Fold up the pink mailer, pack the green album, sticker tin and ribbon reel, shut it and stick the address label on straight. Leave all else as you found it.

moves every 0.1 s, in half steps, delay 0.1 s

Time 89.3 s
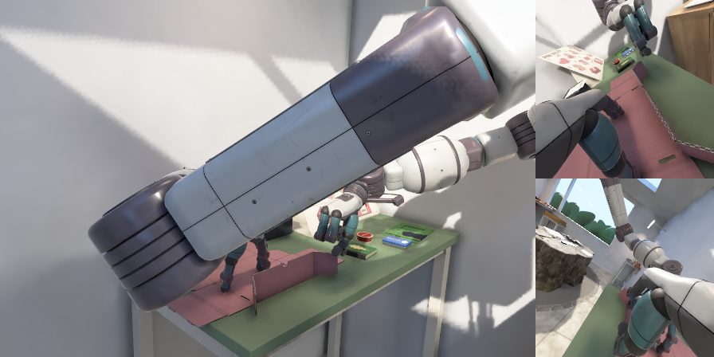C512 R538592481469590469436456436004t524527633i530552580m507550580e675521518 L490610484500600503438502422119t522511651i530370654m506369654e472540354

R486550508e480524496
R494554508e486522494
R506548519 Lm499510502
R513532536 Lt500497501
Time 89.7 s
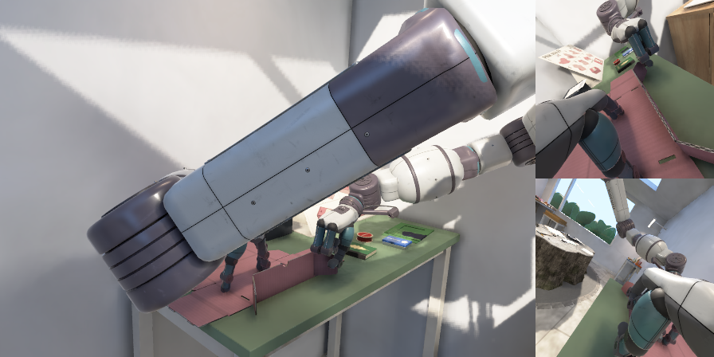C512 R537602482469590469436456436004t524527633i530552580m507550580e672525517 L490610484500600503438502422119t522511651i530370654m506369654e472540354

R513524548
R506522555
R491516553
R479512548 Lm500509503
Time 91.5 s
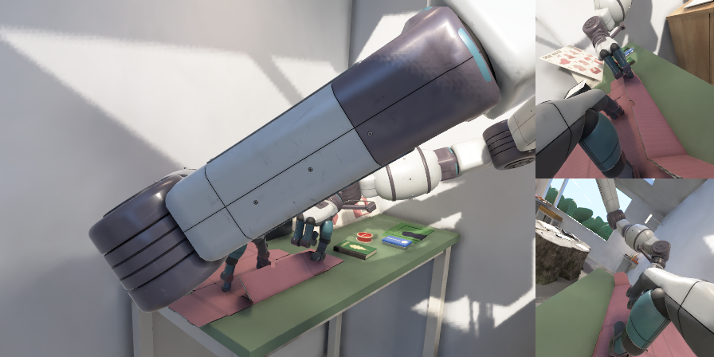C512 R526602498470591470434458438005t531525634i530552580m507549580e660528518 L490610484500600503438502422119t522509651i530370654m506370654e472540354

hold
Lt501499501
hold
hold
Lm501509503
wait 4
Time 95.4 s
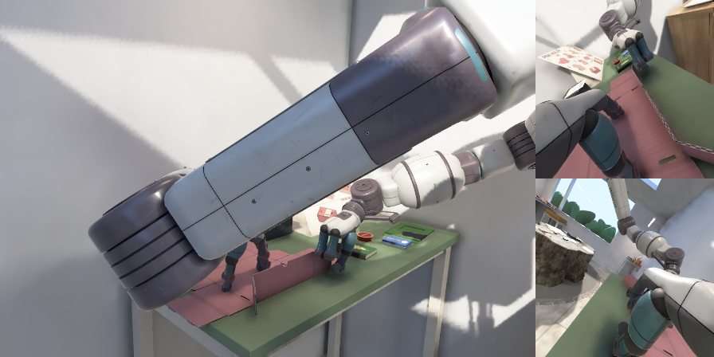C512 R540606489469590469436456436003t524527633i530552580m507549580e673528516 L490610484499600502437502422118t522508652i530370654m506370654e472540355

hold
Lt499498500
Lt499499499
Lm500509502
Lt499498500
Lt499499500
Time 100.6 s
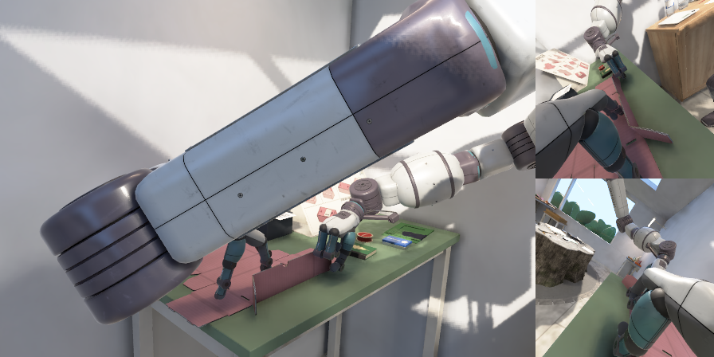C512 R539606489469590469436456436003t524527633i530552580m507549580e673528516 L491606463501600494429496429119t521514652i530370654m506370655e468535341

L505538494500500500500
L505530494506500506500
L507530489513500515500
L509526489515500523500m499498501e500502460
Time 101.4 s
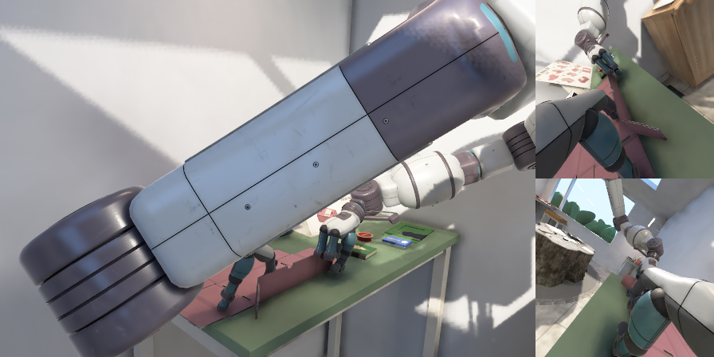C512 R540606489469590469436456436003t524527633i530552580m507549580e673528516 L492610461488599512430500429119t521513652i529369653m506369654e470537329

Rm501501500
L501518496i502501501
Rm499500500
Li502502501m499500501
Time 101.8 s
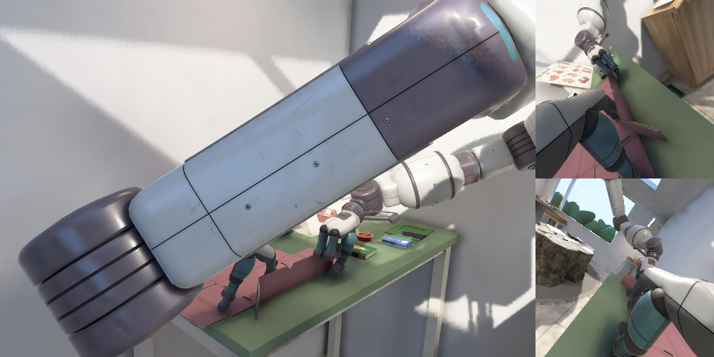C512 R540606489469590469436456436004t524527633i530552580m508551580e673528516 L493610461487598512430500428119t521514652i529370653m506369655e470537329

L501518496496502507500
R502502506500498500500m500499500 L503520495502502512500
R503502511500496500500 L504522493505500517500
R500502521m501499500 L502522493505500515500
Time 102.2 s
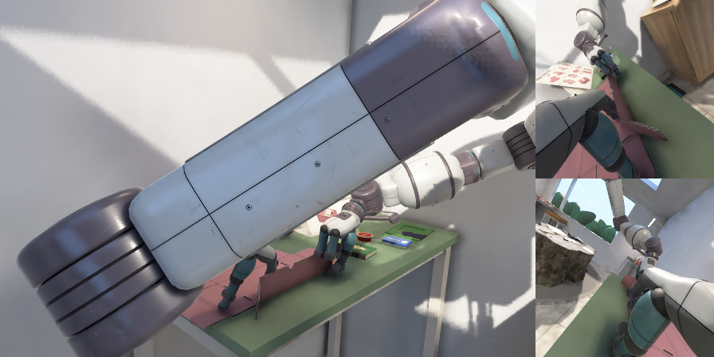C512 R540606489469590469437456436003t524527633i530552580m507550580e673528516 L493610461485598515430500429119t521514652i529370653m506369655e470537328

R496500528e489494505 L500520494500500513500i502502501m498502500
R488500537
R482500543 Li503503501m499503500
R475502543m500500498 Li503504502
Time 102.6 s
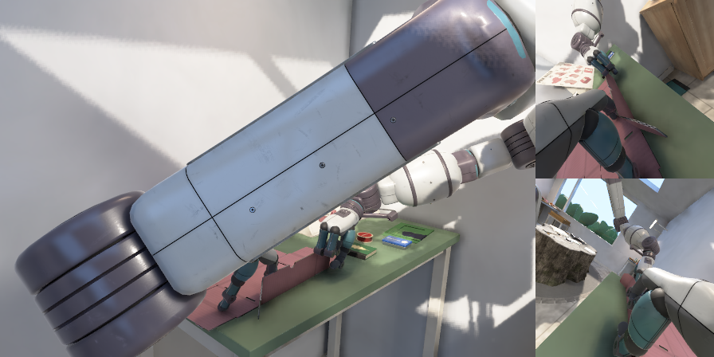C512 R540606494469590469438456434003t524527633i530552580m508550581e672527516 L493611461481597517431499427119t521514652i529368653m505369654e470537326

R473502533 Lm500502501
R468500531m500500497 Li502505502m501502501
R465500523m500499497
R474504516m501499498 Li502507503
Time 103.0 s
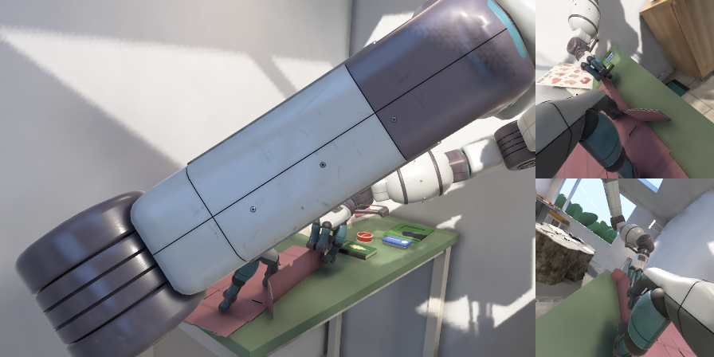C512 R535604500468590469438456435003t524527633i530552580m507550579e667528517 L493611461481597517431499428119t521514652i530368653m505370654e470537326

Rm501499500
Rm501500503
Rm500501506 Li501508503m501501500
Rm499502508 Li501509503
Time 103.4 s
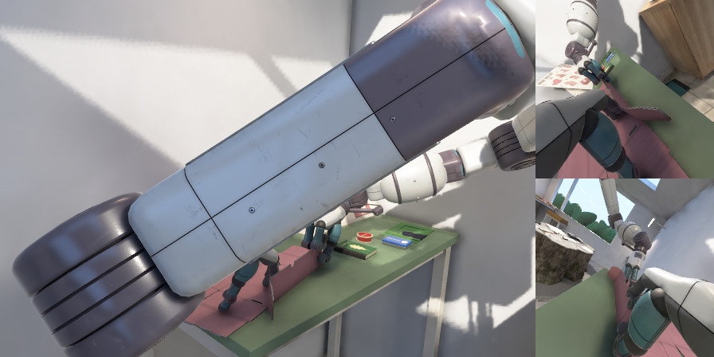C512 R533605501470590469438456435003t524527633i530552580m508549579e664529517 L493611461481596518430500428119t521514652i530368653m505370655e470537325

Rm499502507 Lt501501500
Rm499501503 Li501509503
Rm499500498 Li501510503m502500500
Rm499499492
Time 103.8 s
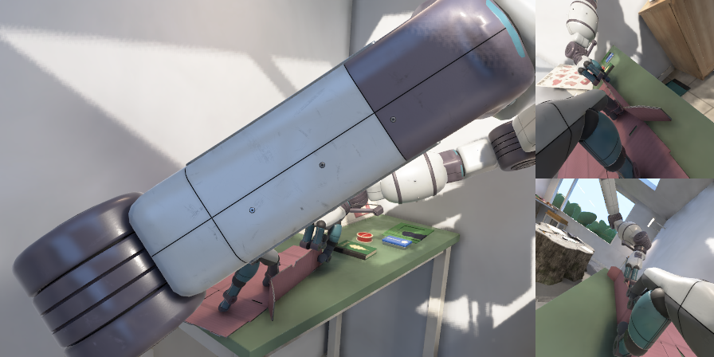C512 R533605501470590469437456435004t525527633i530552580m507551585e664529517 L493611461481596519430500428119t522514652i530368653m505370655e470537325

R504502493m500499491 L493502498i501511503
R510504484m501499496e513494502 L488484502
R516506478m501499501 L488472516491492499500i502510503
R518504478500502500500m501500504 L493468531489484491500t500499500i500502501m499499500
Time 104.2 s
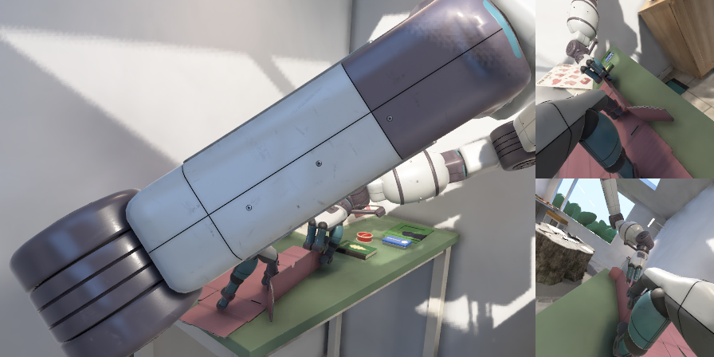C512 R534605499470590469437456435003t524527633i530552580m507550577e665528517 L492609461480597517431498428119t522514652i531377655m507370654e470537326

R520506477m501500506 L498474542487476485500i499494499
R520508477m501500506 L501488546487474483500t499500500i499493498
R520510477 L499496546488472483500
R518508478m499500501 L499498546488472481500
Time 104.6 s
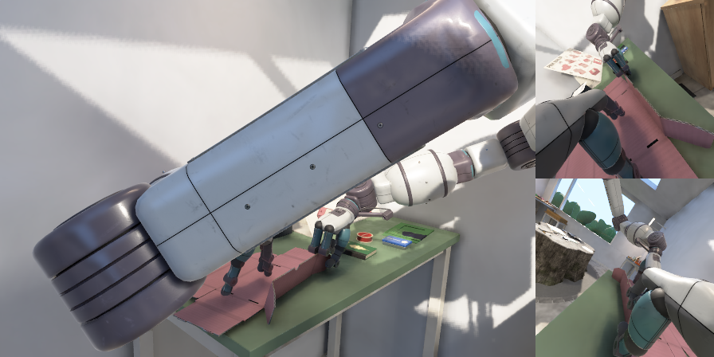C512 R538606494469590469437457436003t524527633i530552580m508550583e670528517 L492604469489599506443498418119t522514652i530373654m506370655e469537334

R514504483m498501497 L498510542491476484500
Rm498501493 L498526536493482490500
Rm499501492 L499536523496490495500
Rm500500493 L500534513
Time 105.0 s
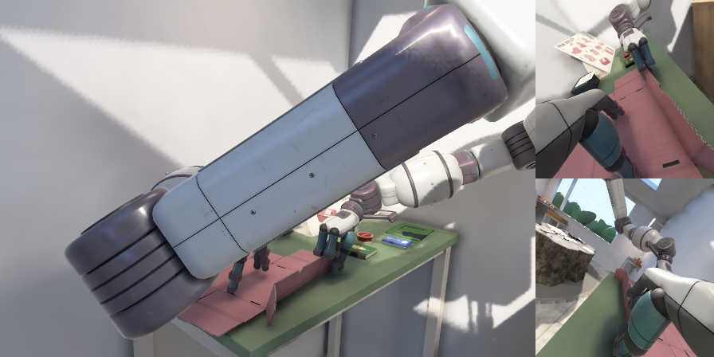C512 R540606491469590469437457436004t524527633i530552580m506551579e673528516 L492607477498600498456498410119t521514652i530371654m506370655e472540344

R500502500500502500500m501499497 L499530504
Rm503498503 L500528500
Rm503499508 L500528500498502501500
Rm502500510 L498524501496506501500m498498501
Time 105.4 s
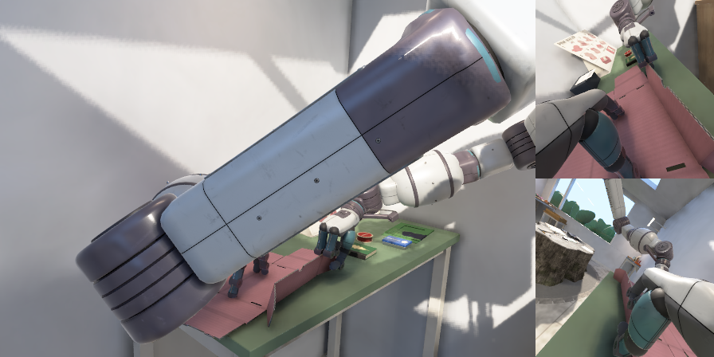C512 R540606492469590470436457437003t524527633i530552580m509549577e673527516 L492610479499600501457500410119t521514652i530371654m507371654e473543345

Rm500501510 L497522505494510502500
Rm498502508 L496522507492514502500
Rm496502504 L495522510492516502500m498496501
Rm496502497 L495522512492518502500t498498501m498494501
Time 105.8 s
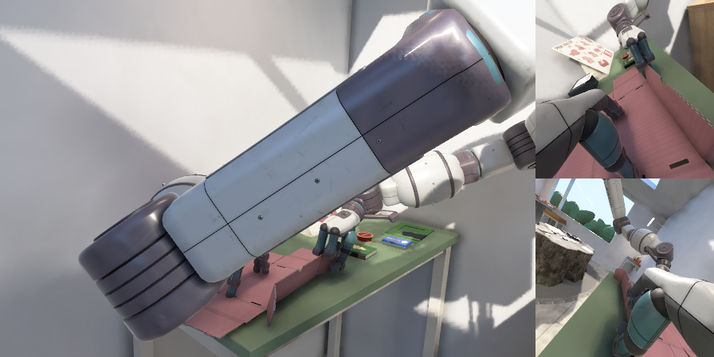C512 R540606491469590469436457437003t525527634i530552580m508550586e673528516 L491610480500600502450502413119t523515651i530371654m506374654e473543346

R498504499500498500500m496501492 L495522512492518502500t498497501m498492501
Ri501500500m499500490 L496522514490518503500m498490501e498492540
R499504502m502500491 L498522513490516503500m498488501e498490540
Rm504498493 L498524513491514505500m499488500
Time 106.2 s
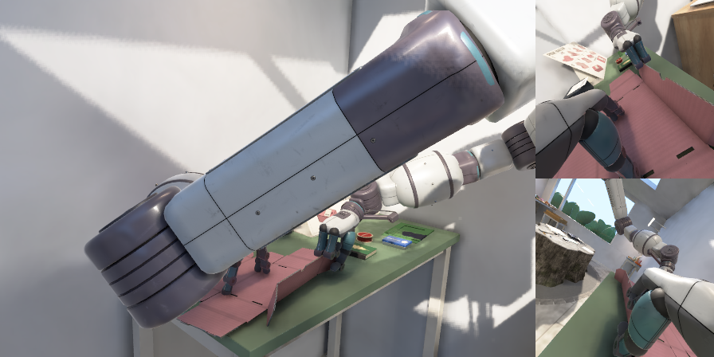C512 R540606491470590469436457436004t524527633i530552579m505551577e672528516 L490610482500600502441502420119t522513652i530371654m506374655e473542351

Rm505497498 L498528507491510505500
Ri499500500m504497505 L501532504489504505500m499490499
Rm503500510 L502532499487502506500
Rm500500510 Lt498500500
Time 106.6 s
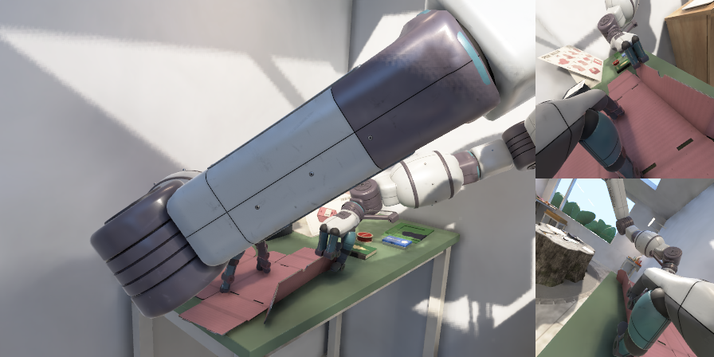C512 R540606491469590469436456436003t525527634i530552579m510548575e672528516 L490610483500600502437502422119t522513652i530371654m506370654e473541354

Rm498500511
Rm496502509 Lt498501500
Ri500500501m496504506 Lm498492501
R494498502m496504499
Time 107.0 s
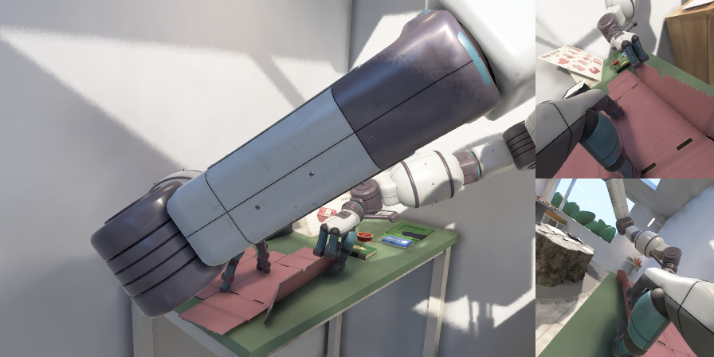C512 R540606491469590469436456436004t525527634i530552579m507550586e673528516 L490610483500600502437502422119t521513652i530371654m506369654e473541354

R495488504 Lt499501500
R493476504m503498493e503482510 Lt499501500
R497468505m504497492e507476510
R502470499i500500499m504497493e511478507
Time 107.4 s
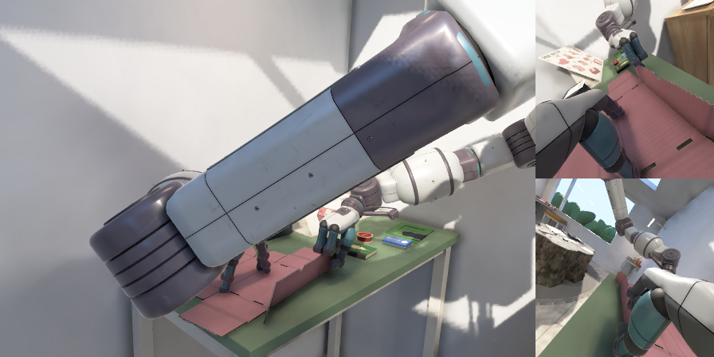C512 R539603491469590469436457436004t524527634i530552580m506551581e673527516 L490610483500600503437502423119t521513652i530371654m506369654e473541354

R512480492m501499499 Lt500501499
R515492489m500500502 L502524501
R510498493m499501503 L504504501t500501500
L507490496489496505500m499493500
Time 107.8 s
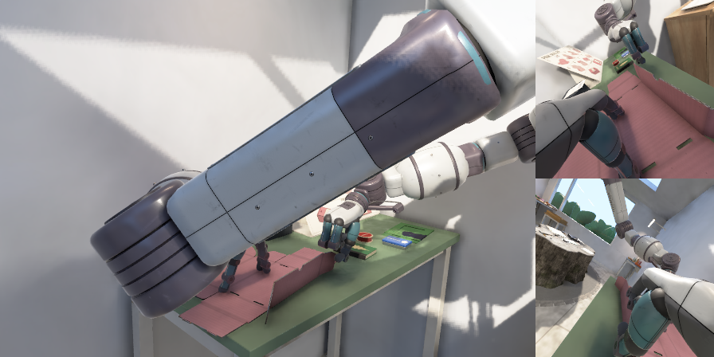C512 R542599489469590469436457436003t524527634i530552579m508549579e676523517 L490610483500600502437502423119t521514651i530371654m505368655e473541354

L518484484491484505500m500497500
R498500501 L523488474495476504500t501500500m501504500
L526506469498478501500m501507500
L520520475500484500500
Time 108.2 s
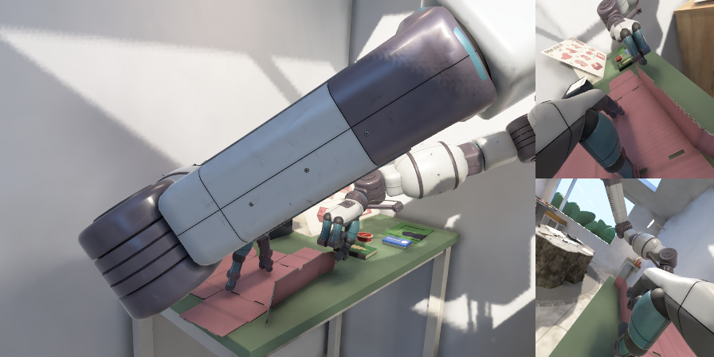C512 R542599490469590469436456436004t524527634i530552579m508550580e676523517 L493608480498600498446498416119t521514652i530371654m505365655e472540350

L509530487m501503500
L502528499
L499526502498504499500m500501500
L497524503496508499500
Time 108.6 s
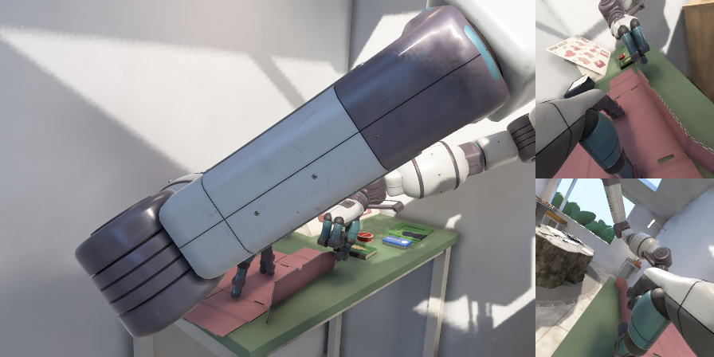C512 R542599489469590469436457436004t524527634i530552579m508550580e676523517 L494610478499600501450500413119t522514652i530371654m507370654e473542346

L492522507494510500500
L491522511494512502500
L488520514492514502500m498498502
R498506501 L486520517492514502500t499499500m497497502
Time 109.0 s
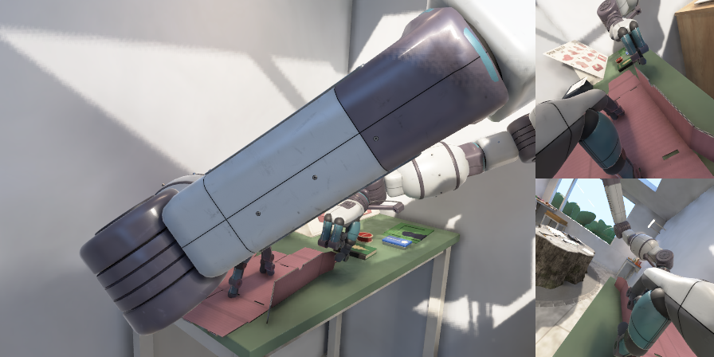C512 R542599489469590469436457436004t524527634i530552579m508550580e676523517 L493611480500600502444502417119t522515652i530371654m508373653e473542348

R495512497 L486520517492514502500m496495502
R492516494 L490522514491510505500
R486518496 L494526506m496497501
R487516498 L497530503489500505500
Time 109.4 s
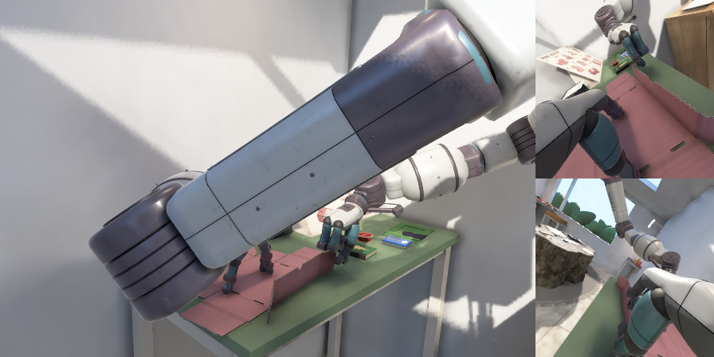C512 R541601488469590469436457436004t524527634i530552579m508550580e675524517 L491610482500600502437502423119t522514652i530371654m508371654e473541353

R490512501 Lm495496501
hold
hold
R499502502 Lm494496501
Lt499499499
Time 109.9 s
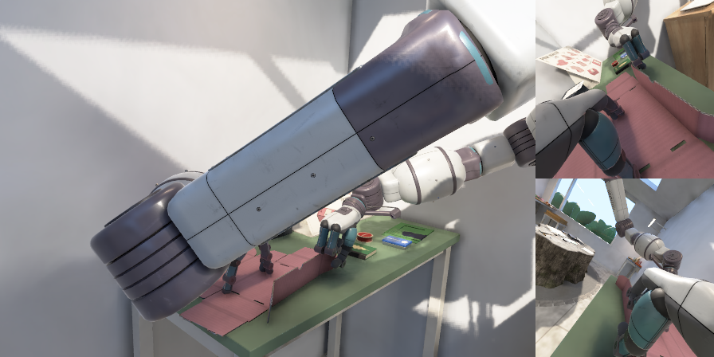C512 R540603487469590469436457436004t524527634i530552579m508550580e673526516 L491610482500600502436502423119t522514652i530371654m507370654e473541353

hold
R497502505 Lt500497500
Lt500495501m494496501
L497528503488498508500
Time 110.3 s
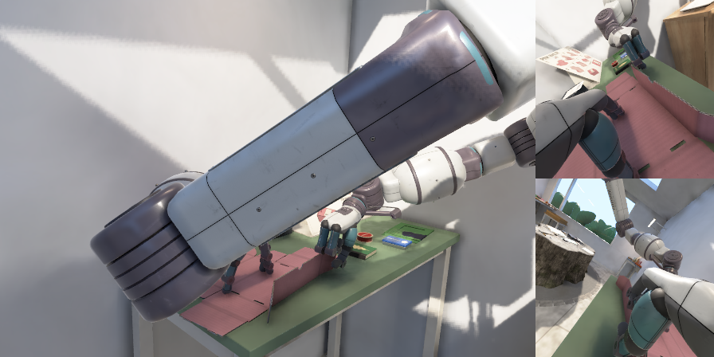C512 R540603487469590469436457436004t524527634i530552579m508550580e674526516 L491611482501600503436502423119t521514650i530371654m507370654e473541353

Lt501495502
Lt501497501m494495501
hold
Lm494496502
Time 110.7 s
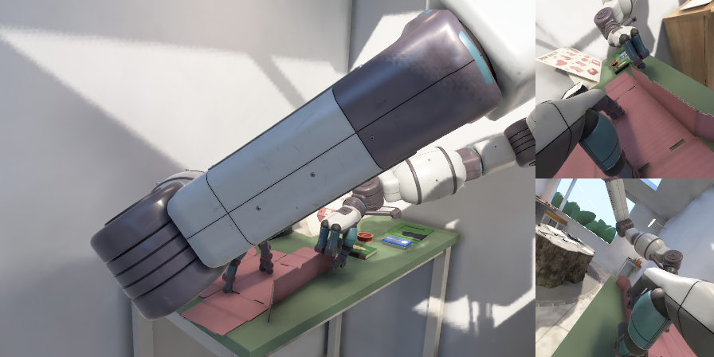C512 R540602487469590469436457436004t524527634i530552579m508550580e674526516 L491610482500600502436501423119t521510652i530371654m506369654e473541354

hold
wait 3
Lt502499500m495497500
hold
hold
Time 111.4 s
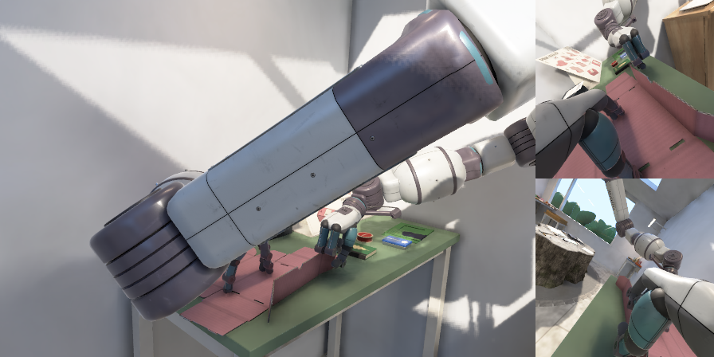C512 R540602487469590469436457436004t524527634i530552579m508550580e674526516 L491610482500600503436502423119t521510652i530371654m506369655e473541353

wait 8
Lt502499501m495498501
hold
hold
R505504511500492500500
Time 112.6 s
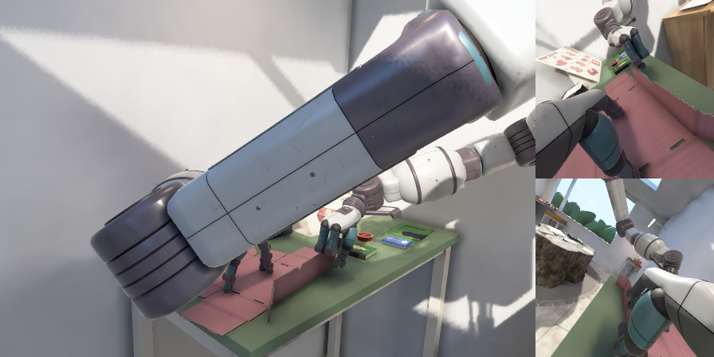C512 R540602487469590469436457436004t524527634i530552579m508550580e674526516 L491610482500600502436501423119t522510652i530371654m506369654e473541354

R512504517500484500500
R513504523500478500500
R510506526499480498500
R487506546499486498500e461500510 Lt501499500
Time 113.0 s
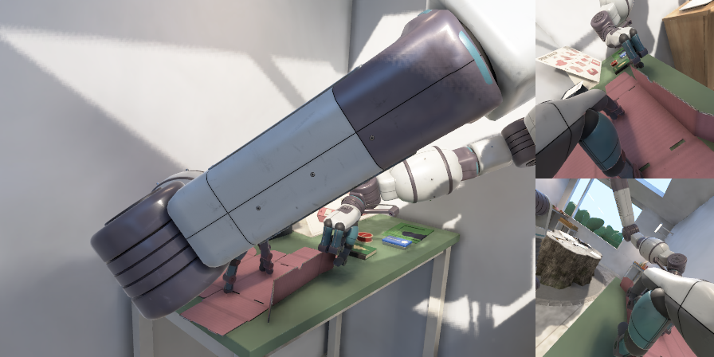C512 R543603490472590467444457429004t524527634i530552579m508550580e672526517 L491610482500600502436501423119t522509652i530371654m506369654e473541354

R463504565e445502511
R445500559e438506508
R440498535e443510505
R442500507e449510503 Lt500498501
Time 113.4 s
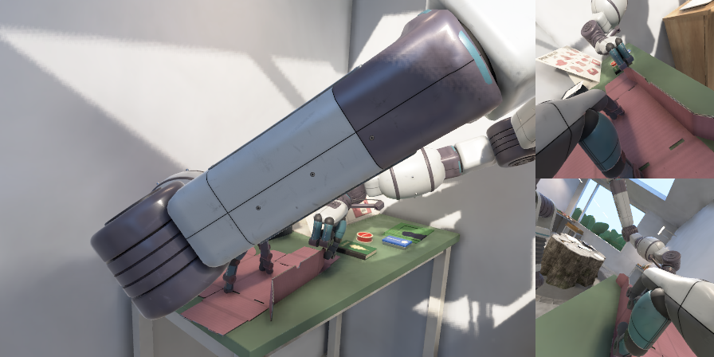C512 R536602500474590465447456427004t524527634i530552579m508550580e663527518 L491610483500600502436501423119t523509652i530371654m505369654e473541354

R448500495e456508501
R465500494e473504500 Lm496499502
R484500501e490500501 Lt500499500
Lm497499502
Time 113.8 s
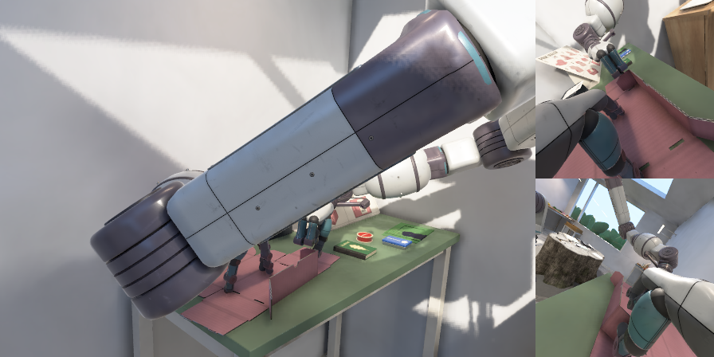C512 R527602499474590465447457427005t525526634i530552579m508550580e654528519 L491610483500600502436501423118t523508653i530371654m505369654e473541354

Lt500499500
Lt500498501
Lt500497501m497499501
hold
Lt500499500m497500501
hold
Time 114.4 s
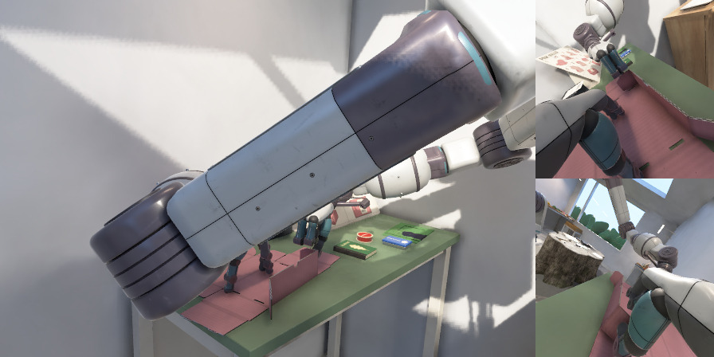C512 R527602499474590465447457427005t525526634i530552579m508550580e654528519 L491610483499600502436501423118t522508653i530371654m505369654e473541354

hold
hold
hold
hold
Lm498501502
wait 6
Lt499498500
hold
Lt499500500m497502502
hold
hold
hold
hold
hold
Lt499497501
hold
Lt499498500
L498530499t499500500
hold
Lt499499500
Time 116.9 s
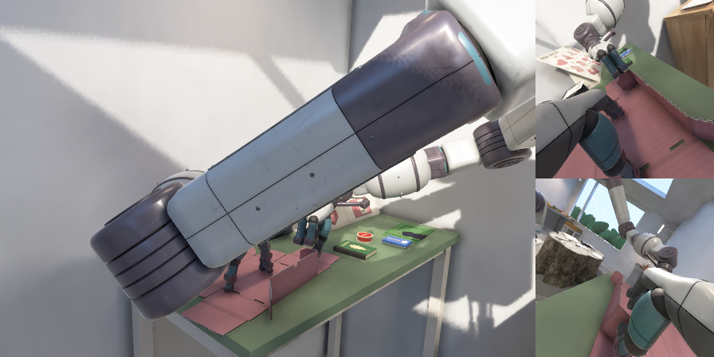C512 R527602500474590465447457427005t524526634i530552579m508550580e654528519 L491610483500600502437502423118t522509653i530371654m506369654e473541354

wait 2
Lt500498500
hold
Lt500497501
Lt500497501m498502502
hold
Lt500498500
hold
Lm498503501
R496504501 Lt500497501
R485502492
R473500479 Lm498503502
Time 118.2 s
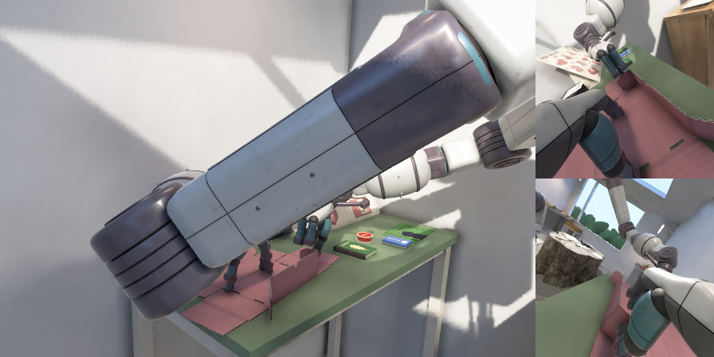C512 R527602500474590465447457427005t524526634i530552579m508550580e654528519 L491610483499600502437501423118t522508652i530371654m506369654e473541354

R467500468
R471500465 Lt500498501
R478502461e489504499 Lt500498500m498503503
R486504460e494502500 Lt500500499
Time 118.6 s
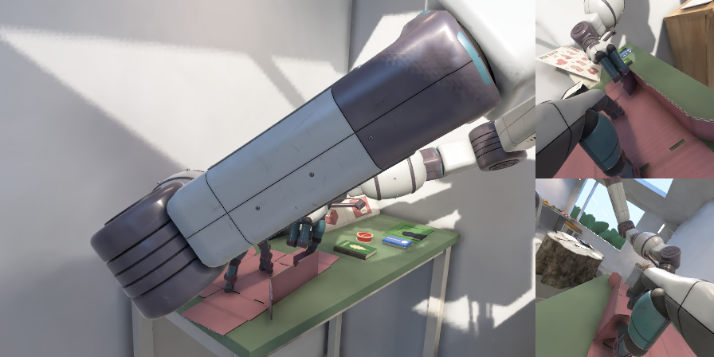C512 R522601494474590465447457427005t524526634i530552579m508550580e651530518 L491610483499600502437501423117t522508653i530371654m506369654e473541354

R493504462e501502498
R498506467e505504496 Lt500498501
R502506472e508504498 Lt500499501
R505508482e508504498
